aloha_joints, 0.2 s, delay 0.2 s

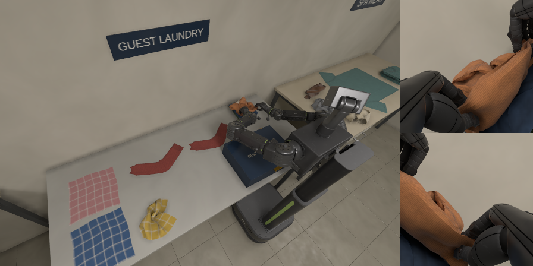R joints 40 50 -68 96 -45 -30 109, 622 -193 73, 69 19 -69, 68 15 72, 0, tips 14 33 104, 18 46 107, 3 44 107, -10 38 103, -23 40 92. L joints 75 17 -104 86 2 -48 96, 617 -57 75, 43 -20 -88, -83 31 -47, 0, tips 14 -32 104, 19 -46 107, 2 -44 107, -10 -39 103, -23 -40 92. Torso joints 716. Base. Camera -134 838 1116, 54 -34 -77, -49 -87 5
[1.301, 0.298, -1.821, 1.509, 0.030, -0.836, 1.679, 0.00, 0.014, -0.032, 0.104, 0.019, -0.046, 0.107, 0.002, -0.044, 0.107, -0.010, -0.039, 0.103, -0.023, -0.040, 0.092, 0.695, 0.874, -1.187, 1.676, -0.781, -0.526, 1.905, 0.00, 0.014, 0.033, 0.104, 0.018, 0.046, 0.107, 0.003, 0.044, 0.107, -0.010, 0.038, 0.103, -0.023, 0.040, 0.092, 0.716, 0.000, 0.000, 0.000]

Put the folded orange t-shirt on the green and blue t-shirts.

[1.298, 0.296, -1.820, 1.504, 0.029, -0.834, 1.679, 0.00, 0.021, -0.075, 0.074, 0.013, -0.014, 0.088, 0.005, -0.029, 0.097, -0.010, -0.038, 0.103, -0.023, -0.041, 0.092, 0.681, 0.870, -1.182, 1.671, -0.801, -0.526, 1.917, 0.00, 0.020, 0.075, 0.073, 0.014, 0.016, 0.089, 0.005, 0.027, 0.097, -0.010, 0.038, 0.102, -0.023, 0.040, 0.092, 0.716, 0.000, 0.000, 0.000]
